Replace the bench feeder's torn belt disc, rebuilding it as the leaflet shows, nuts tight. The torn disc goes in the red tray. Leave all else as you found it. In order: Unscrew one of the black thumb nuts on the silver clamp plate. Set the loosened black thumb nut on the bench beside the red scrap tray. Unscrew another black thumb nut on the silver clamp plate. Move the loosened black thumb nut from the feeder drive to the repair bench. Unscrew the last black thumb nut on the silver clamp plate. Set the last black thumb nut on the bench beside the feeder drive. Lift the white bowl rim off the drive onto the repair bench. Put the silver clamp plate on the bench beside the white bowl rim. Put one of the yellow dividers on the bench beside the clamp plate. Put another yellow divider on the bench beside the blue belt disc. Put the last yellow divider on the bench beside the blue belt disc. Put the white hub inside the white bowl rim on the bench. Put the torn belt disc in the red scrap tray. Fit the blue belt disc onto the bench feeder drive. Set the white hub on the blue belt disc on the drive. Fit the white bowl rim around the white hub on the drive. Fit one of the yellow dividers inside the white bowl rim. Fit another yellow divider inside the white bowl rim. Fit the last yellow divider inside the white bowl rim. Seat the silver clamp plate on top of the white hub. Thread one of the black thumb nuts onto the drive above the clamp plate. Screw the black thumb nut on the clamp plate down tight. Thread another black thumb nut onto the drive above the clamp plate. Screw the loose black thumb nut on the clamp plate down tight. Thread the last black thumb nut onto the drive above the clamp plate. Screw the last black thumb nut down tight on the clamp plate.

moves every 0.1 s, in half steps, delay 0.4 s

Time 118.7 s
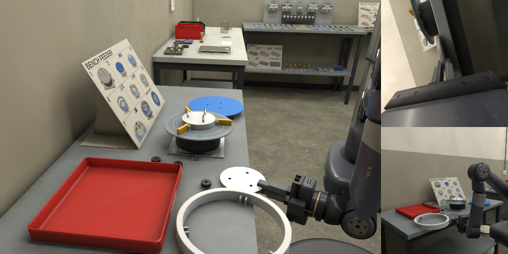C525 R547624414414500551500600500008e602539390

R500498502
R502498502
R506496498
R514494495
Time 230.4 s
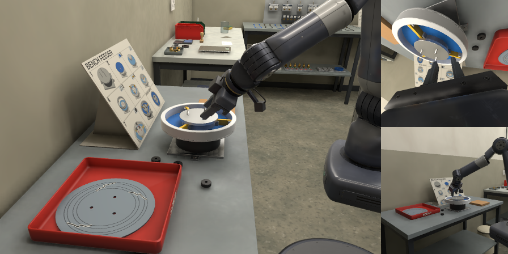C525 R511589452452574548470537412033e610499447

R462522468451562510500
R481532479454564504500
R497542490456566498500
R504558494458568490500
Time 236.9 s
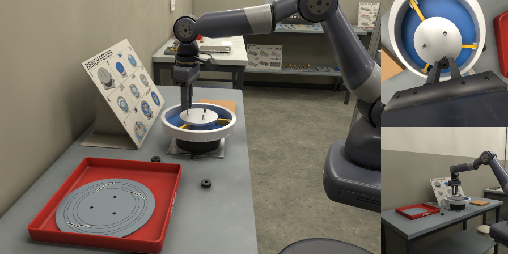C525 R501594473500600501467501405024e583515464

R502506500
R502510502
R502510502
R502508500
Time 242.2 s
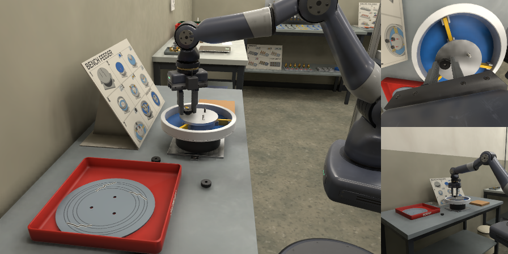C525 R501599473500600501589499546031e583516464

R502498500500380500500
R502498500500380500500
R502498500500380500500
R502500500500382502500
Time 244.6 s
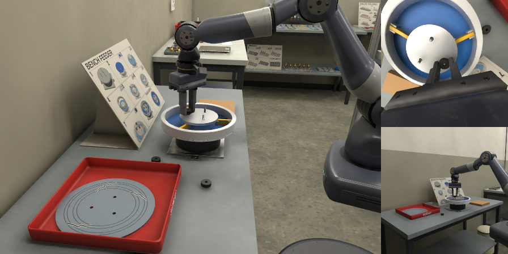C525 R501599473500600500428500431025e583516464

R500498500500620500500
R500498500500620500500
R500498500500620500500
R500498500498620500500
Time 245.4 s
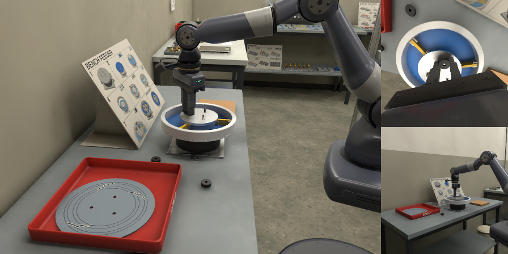C525 R501599473500600501458499591024e583515464

R500496502500620500500
R500496502500620500500
R500496502500622500500
R500496502500622500500
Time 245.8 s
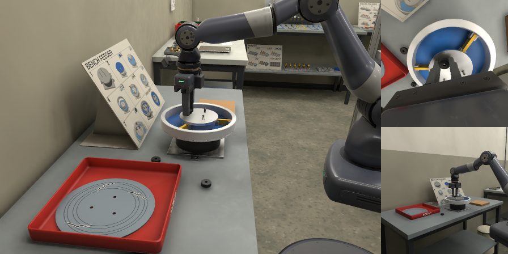C525 R501599473500600501544499590024e583515464

R500496502500622500500
R502496502500618500500
R502496502500618500500
R502496502500620500500
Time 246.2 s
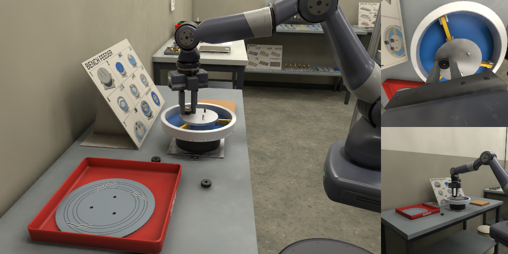C525 R501599473500600500598500521024e583515464

R502496502500620498500
R502496502500614498500
R502496502500570500500
R504496502500524500500
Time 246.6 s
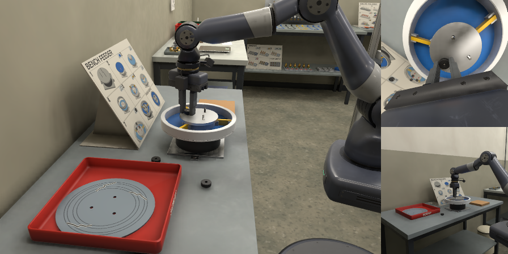C525 R501599473500600500577500437024e583515464

hold
hold
R504496502500452500514
R504496502500402500507
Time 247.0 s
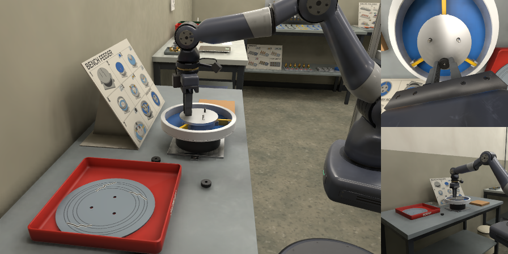C525 R501599473500600500514500401024e583516464

R502496500500380500500
R502498500500380500500
R502500500500380500500
R504500500498380500500
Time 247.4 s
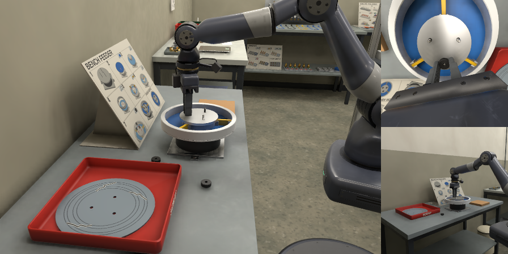C525 R501599473500600500525500403026e583516464

R504500500498380500500
R502498502500380502500
R502498502500380502500
R502498500500380500500
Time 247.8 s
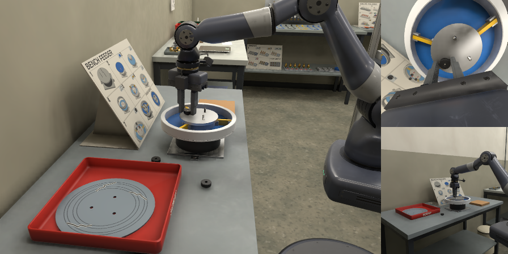C525 R501598473500600501586500450031e583516464

R502498500500380500500
R502498500500380500500
R504498500500380500500
R502498500500380500500
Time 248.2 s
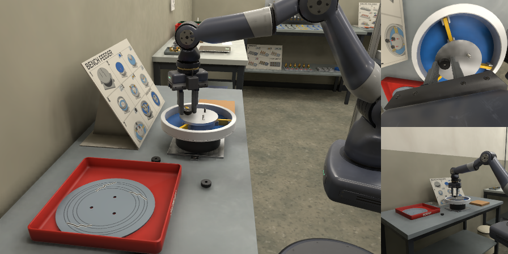C525 R501599473500600500589500546031e583515464

R502498500500380502500
R502498502500380502500
R504498502500380500500
R502498500500380500500
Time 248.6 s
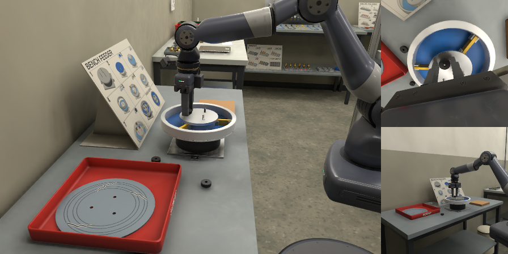C525 R501599473500600500519500598031e583515464

R502498500500380500500
R502498500500382500500
R502498502500382502500
R502498500500380502500
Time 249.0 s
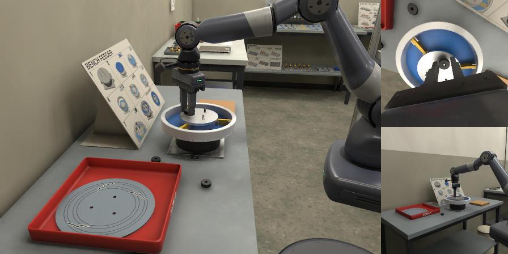C525 R501599473500600500435500576031e583515464

R504498500500380500500
R504498500500380500500
R502498502500380502500
R502498502500388502500
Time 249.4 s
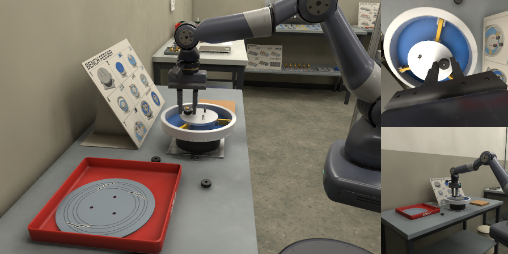C525 R501599473500600500400500508031e583516464

R502498500500430500500
R502498500500474500500
hold
hold
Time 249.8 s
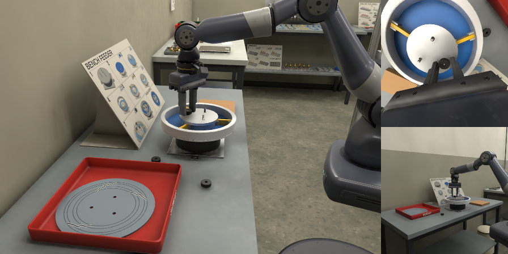C525 R501599473500600500440500420031e583516464

R504498500500550500469
R504498500500600500500
R502498502500618500500
R502498500500618500500
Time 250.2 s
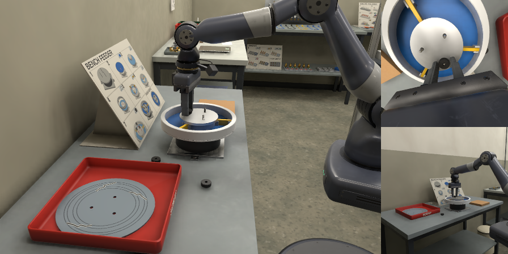C525 R501599473500600500468500405031e583516464

R502498500500618500500
R502498500500620500500
R502498500500622500500
R502498500500620500500
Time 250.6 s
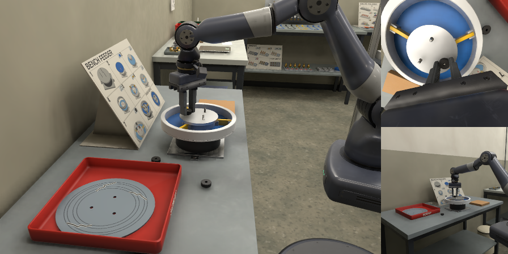C525 R501599473500600500421500439024e583515464

R500498500500620500500
R500498500500620500500
R500498500500620500500
R500498500500622500500
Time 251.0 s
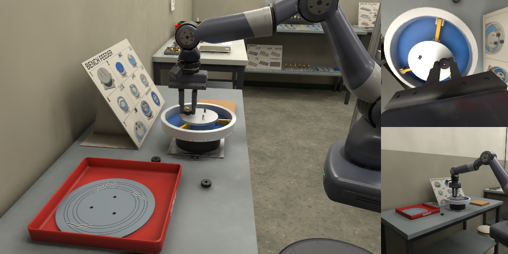C525 R501599473500600500401500512024e583515464

R500498500498620500500
R500498500500620500500
R500498502500622500500
R500498502500620500500
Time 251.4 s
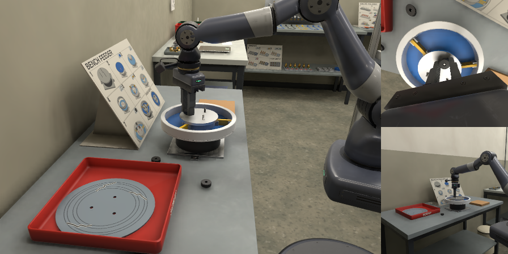C525 R501599473500600501458499591024e583515464

R500498502500620500500
R500498502500620500500
R500498502500620500500
R500498502500620500500
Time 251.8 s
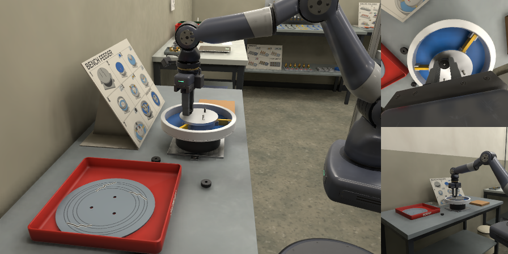C525 R501599473500600501545499589024e583515464

R502498502500620500500
R502498502500622500500
R502498502500620500500
R502498502500620500500
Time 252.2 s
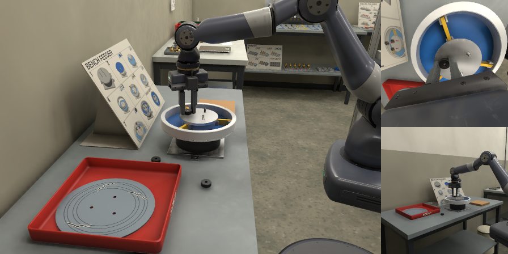C525 R501599473500600501598500521024e583516464

R502498502500620500500
R502496502500612500500
R502496502500572500500
hold
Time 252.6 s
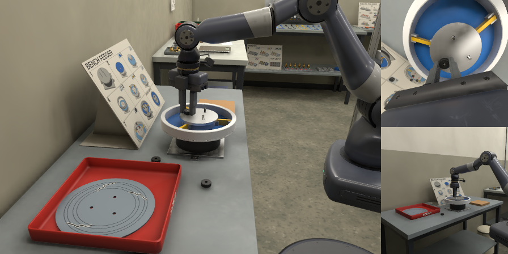C525 R501599473500600500578500437024e583515464

hold
hold
R502496502500450500514
R502496502500400500507
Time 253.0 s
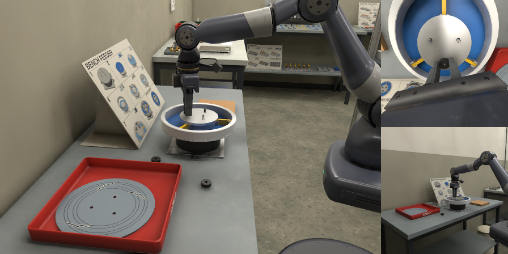C525 R501599473500600500517500401024e583515464

R502498502500380500500
R504500500500380500500
R504500500500380500500
R502498500500380500500
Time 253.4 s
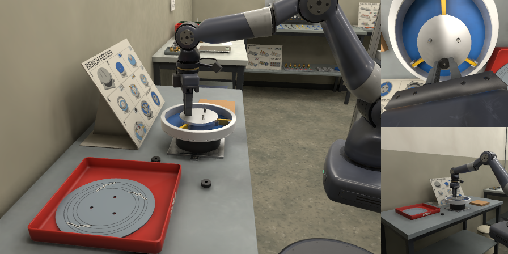C525 R501599473500600500525500403025e583515464

R502498500500380500500
R502498500500380500500
R502498500500380500500
R502498500500380502500
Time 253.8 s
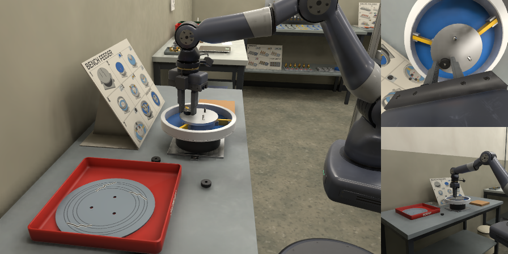C525 R501599473500600500591500460031e583515464

R504498500500380502500
R504498500500380500500
R502498500500380500500
R502498502500380500500
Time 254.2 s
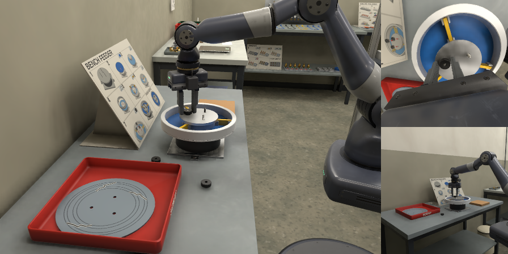C525 R501599473500600501589499546031e583516464

R502498502500380500500
R502498500500380500500
R502498500500382500500
R502498500500380500500
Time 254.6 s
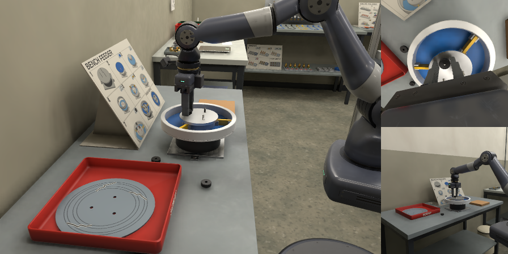C525 R501599473500600501530500595031e583515464

R502500502500380502500
R504498502500380502500
R504498500500380500500
R502498500500380500500
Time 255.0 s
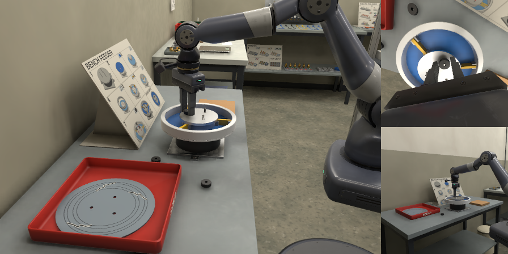C525 R501599473500600500444500583031e583515464

R502498500500380500500
R504498502500380502500
R502498500500378502500
R502498500500388502500
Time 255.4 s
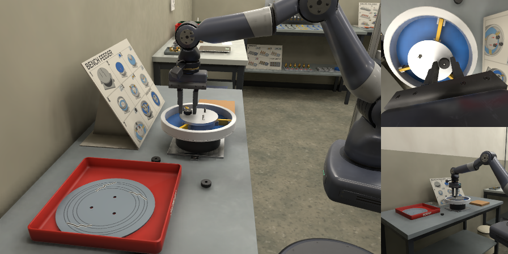C525 R501599473500600500400500497031e583515464

R502498500500430500500
R504498502500474500500
hold
hold
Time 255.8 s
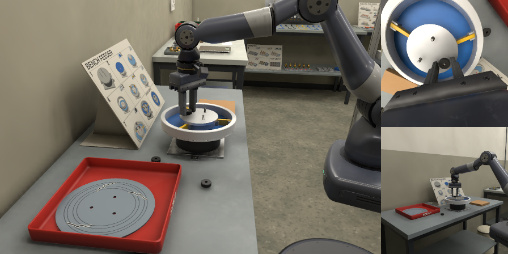C525 R501599473500600500440500420031e583515464

R502498500500552500469
R502498500500600500500
R502498500500620500500
R502498500500620500500
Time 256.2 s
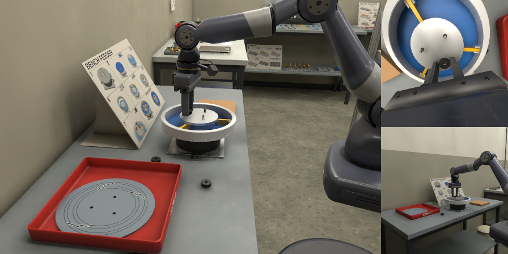C525 R501599473500600500468500405031e583515464

R502498500500620500500
R502498500500620500500
R502498500500620500500
R502498500500620500500
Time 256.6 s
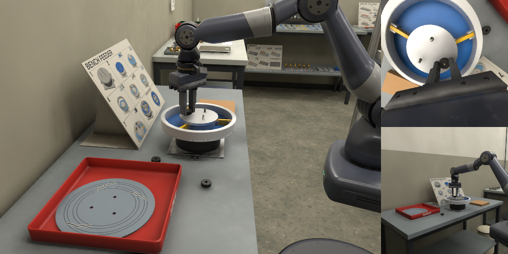C525 R501599473500600500428500430025e583515464

R500498500500620500500
R500498500500620500500
R500498500498620500500
R500498500498620500500
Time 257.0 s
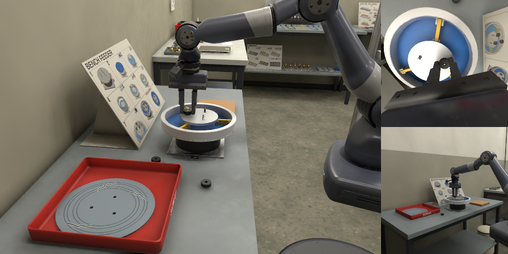C525 R501599473499600500403499523024e583515464

R500498500498620500500
R500498500498620500500
R500498502498620500500
R500498502498620500500
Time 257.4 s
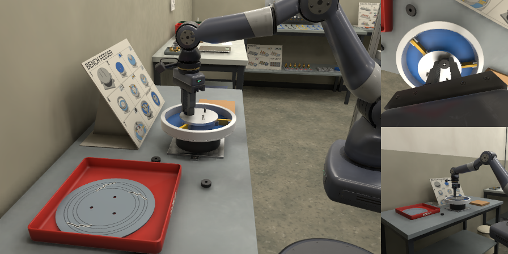C525 R501599473499600501448499585024e583515464

R500498502500620500500
R500498502500622500500
R500498502500620500500
R500498502500620500500
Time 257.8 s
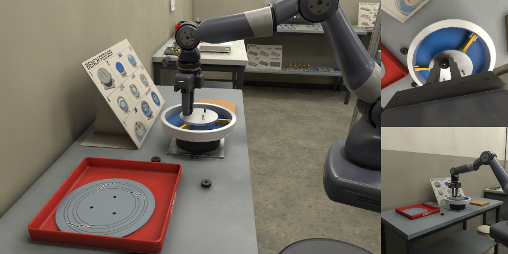C525 R501599473500600501545499589024e583515464

R502498502500620500500
R502498502500620500500
R502498502500620500500
R502498502500620500500
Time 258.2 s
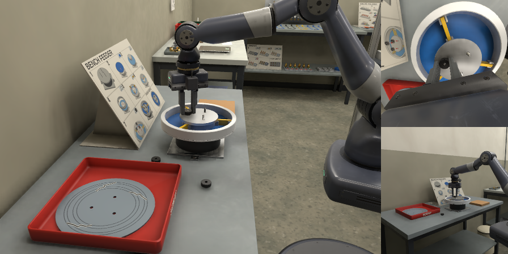C525 R501599473500600501598500521024e583516464

R502498502500620500500
R502498502500612500500
R502496502500572500500
R502496502500526500500
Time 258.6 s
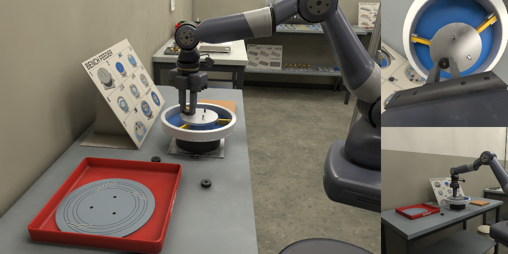C525 R501599473500600500578500437024e583515464

hold
hold
R502496500500450500514
R502496500500400500507
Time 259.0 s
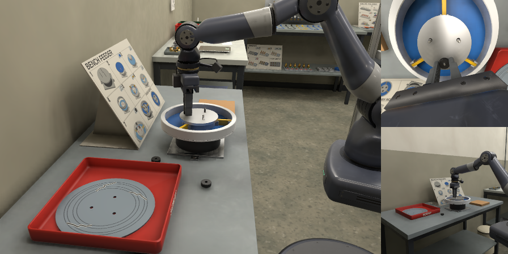C525 R501599473500600500514500401024e583515464

R502498500500382500500
R504500502500380500500
R504500502500380500500
R502498500500382500500
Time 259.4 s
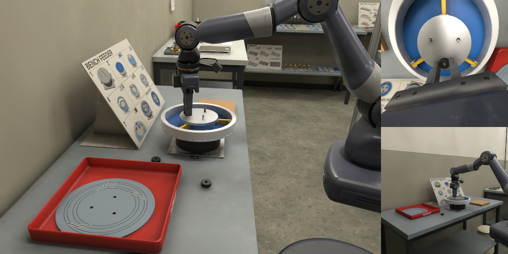C525 R501599473500600500516500401024e583515464

R502498500500380500500
R502498500500380500500
R502498500500380500500
R502498500500380500500
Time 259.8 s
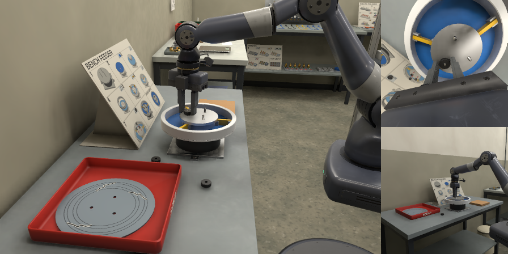C525 R501599473500600501587500450031e583515464

R504498500500380500500
R504498502500378500500
R502498502500380500500
R502498500500380500500
